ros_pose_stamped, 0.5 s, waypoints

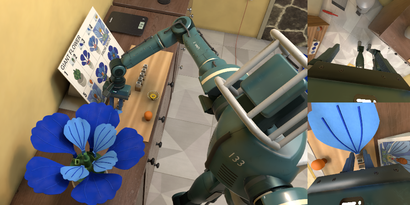R 373 -481 54, 9 20 -98, 91 -42 0, 26. L 407 235 298, 0 0 -100, 0 -100 0, 110. Base. Camera 467 447 1242, -17 -61 -78, -98 21 5
right_pose: {position: {x: 0.3734, y: -0.4806, z: 0.0536}, orientation: {x: -0.839, y: -0.533, z: -0.093, w: 0.058}}
right_gripper: {position: 0.0262}
left_pose: {position: {x: 0.4071, y: 0.2347, z: 0.2976}, orientation: {x: 1.000, y: 0.000, z: 0.001, w: 0.000}}
left_gripper: {position: 0.1100}
base: {forward: 0.0000, left: 0.0000, turn_left: 0.000}

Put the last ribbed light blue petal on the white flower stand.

right_pose: {position: {x: 0.3729, y: -0.4808, z: 0.0492}, orientation: {x: -0.839, y: -0.533, z: -0.092, w: 0.057}}
right_gripper: {position: 0.0222}
left_pose: {position: {x: 0.4071, y: 0.2348, z: 0.2976}, orientation: {x: 1.000, y: 0.000, z: 0.001, w: 0.000}}
base: {forward: -0.0001, left: 0.0001, turn_left: 0.000}
